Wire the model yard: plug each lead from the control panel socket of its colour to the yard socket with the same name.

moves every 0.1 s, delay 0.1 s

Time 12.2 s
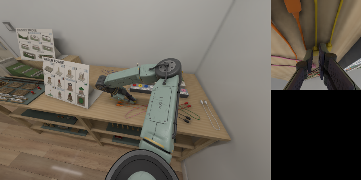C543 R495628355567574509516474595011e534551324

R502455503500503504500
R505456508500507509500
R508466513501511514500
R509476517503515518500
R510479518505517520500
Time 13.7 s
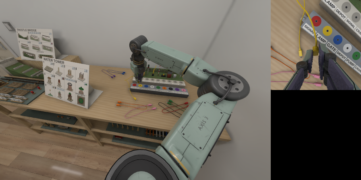C543 R506596377500597524589489545011e569552299

R506502516520519509500
R506503516520520508500
R505503516521520507500
R505503516521520505500
R504505514519518503500
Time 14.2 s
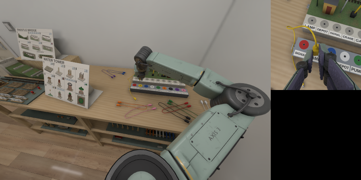C543 R509597385499582557600496507011e577556291

R503507511515515502500
R502516507510510501500
R501523504505505500500
R500522501
R500515500
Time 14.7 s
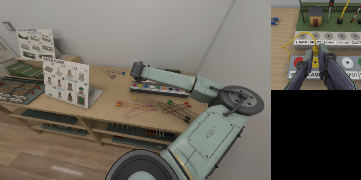C543 R511604390512567573599500484011e577560293

R500507500
hold
hold
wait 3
R501500499
hold
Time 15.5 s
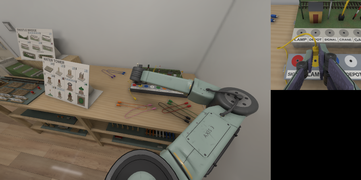C543 R511608391512567573599500484011e577562293

hold
hold
R500508500
R499515499
R499519499
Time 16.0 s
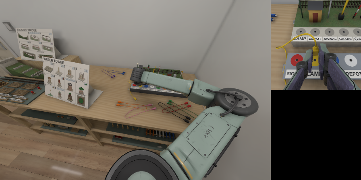C543 R511610390512567573599500484011e577563293

R499519499
R499515499
R500511500
R500508500495500501500
R500508501489500502500
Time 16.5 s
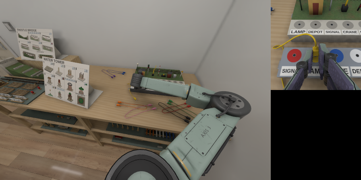C543 R511617390512567573599500484011e578568294

R500511501485500502500
R501513501483500502500
R501516501481501503500
R501514502482501503500
R501514501488500502500
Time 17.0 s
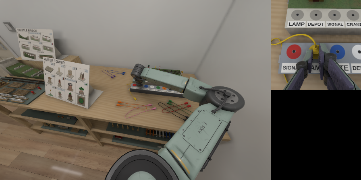C543 R510619391509583554599500484011e574565299

R502513501494500501500
R502508502
R502503502
R501502501
R501502501
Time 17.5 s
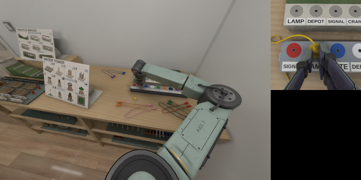C543 R510618390508587548599500484011e573564300

hold
hold
R500500500500500500500
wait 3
R500500500500500500510
R500500500500500500507
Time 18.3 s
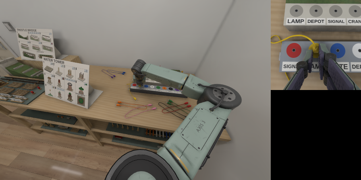C543 R510618390508587548599500484011e573564300

hold
hold
R500499500
R501494498
R501485494
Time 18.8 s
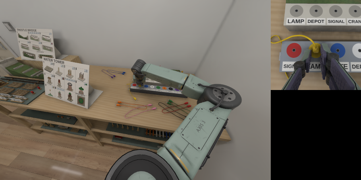C543 R510618390508587548599500484018e573564300

R500472490499500500500
R498464489498499500500
R496466490494496500500
R494474490489492499500
R492484488483487498500
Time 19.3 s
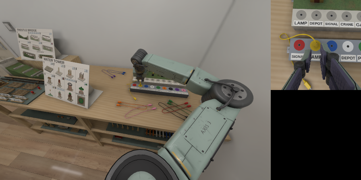C543 R510603385506590543599499488018e573557297

R490492486479483497500
R489496485477482496500
R488499485477482495500
R488500486478483493500
R487503485478483491500
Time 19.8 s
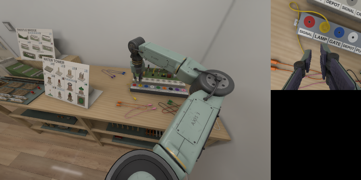C543 R504600378505600509598494519018e564553306

R487512485479483489500
R487522485480484488500e465499524
R488529487482486488500e467501521
R490528489486488490500e472503517
R493520493492492493500e481502511
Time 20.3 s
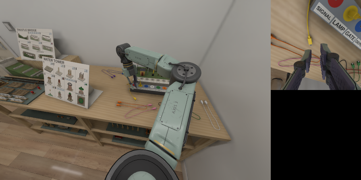C543 R498609370526594478586488549018e546553318

R497510496496496497500e491499504
R499503498499499499500
hold
hold
hold
hold
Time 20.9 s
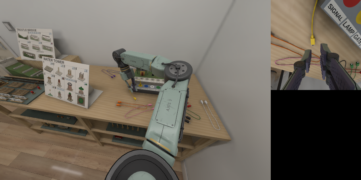C543 R497613369532591474583486554018e541553321

hold
R499501501
hold
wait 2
R500502500498500498500
R500506499496501495500
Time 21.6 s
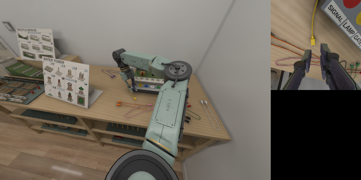C543 R496613369532591474583486554018e541553321

R499514499490501488500e469502514
R499521499486502482500e452501518
R498523499486503481500e445501517
R499523499488503484500e448502513
R500519499493501490500e466504508
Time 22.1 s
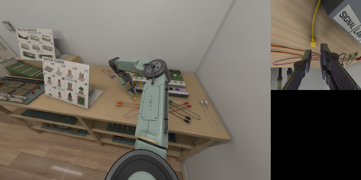C543 R496622368551574456580477555018e524554328

R500516499
R501511498500500499500
R503506496
R504503495
R504503495500500500482
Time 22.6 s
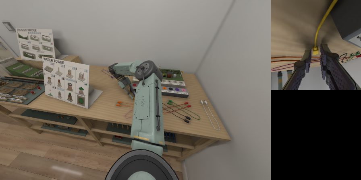C543 R497629367556568452579474555018e515557330

R502502497
hold
hold
hold
hold
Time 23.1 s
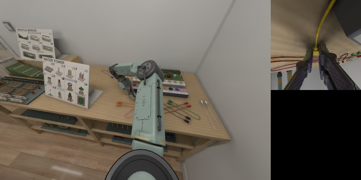C543 R497629366556568452579474555011e517556330

hold
hold
hold
hold
R500496500
R500488500
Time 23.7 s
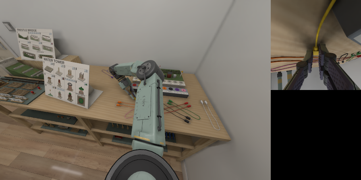C543 R497629366556568452579474555011e517556330

R501469500e499479493
R501452501501500501500e494464487
R501438507504501504500e494455482
R501436513508503507500e498458480
R503450520513505511500e510471483
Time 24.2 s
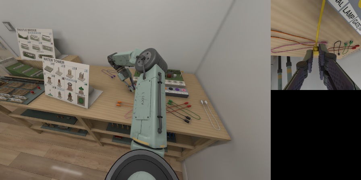C543 R498607368552572455581475553011e516543325

R505470525517506514500e523486487
R506485530520507515500e531494489
R505495531522508515500e533497489
R504500529522508514500e533497488
R504501529523508513500e536500487
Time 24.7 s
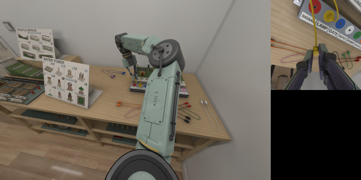C543 R500595382527594478592482536011e527534318

R504502529524508512500e538505487
R504503530525509511500e539511487
R503503530526510510500e539516488
R502502529526510508500e536520490
R502503530527511507500e534525492
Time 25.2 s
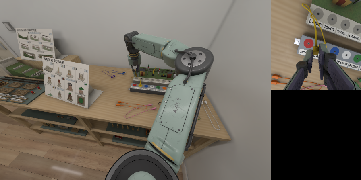C543 R502596397508598518599490514011e545538312

R501503530527511506500e530532496
R501504530527511505500e524530497
R501504530527512504500e515520497
R500506526523510502500
R499510520519508501500
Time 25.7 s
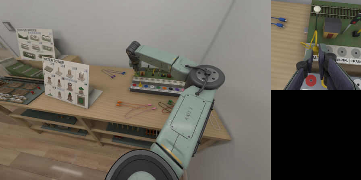C543 R503597413508580559599498490011e558551309

R499518512511505500500
R500525505505502500500
R500521501
R500514500
R500506500
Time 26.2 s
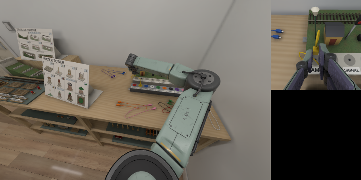C543 R502606417511571570599500484011e559556310

R500503500
hold
hold
R499508499
R499516498
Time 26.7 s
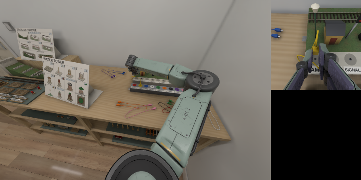C543 R502608417511571570599500484011e559557311

R499520498
R499518499
R499514499
R500510500
R500508500496500501500
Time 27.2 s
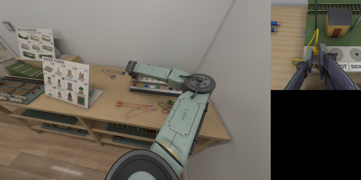C543 R502616416511571569599500484011e560561312

R500509501492500501500
R500511501488500501500
R500514500486500502500
R500516500485500503500
R501517500485500503500
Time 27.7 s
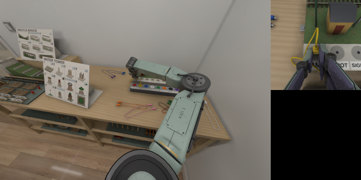C543 R502618417509580559599500484011e557562315

R500515500489500501500
R500513500
R500509500
R500504500
R500503500
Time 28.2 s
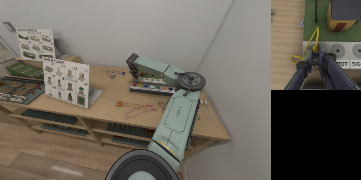C543 R502618417508586551599500484011e554562317

hold
hold
R500500500500500500500
hold
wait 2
R500500500500500500510
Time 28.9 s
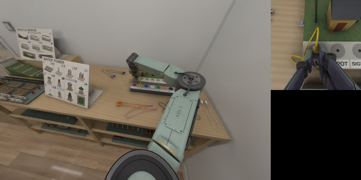C543 R502618417508586550599500484011e554562316

R500500500500500500507
hold
hold
R500498499499500500500
R500494496
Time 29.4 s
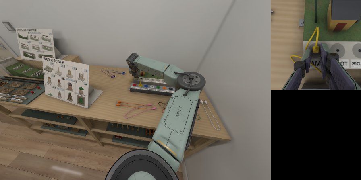C543 R502618417508586550599500484018e554562316

R499484493499500501500
R499470489
R500462486498497500500
R504465482496491499500
R509476478492484499500
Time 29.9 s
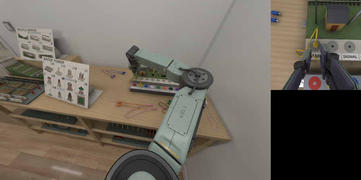C543 R502605412506587548599500487018e556556314

R513488471489477499500
R515495466487473498500
R516498465487471496500
R515499465488471494500
R515500464488471493500
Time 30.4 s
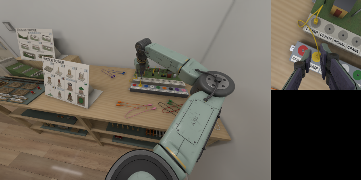C543 R509600396494595530595497531018e564554305

R515500464488471492500
R514500464489471491500
R514501464490470490500
R514502463491470489500
R513504463493471488500
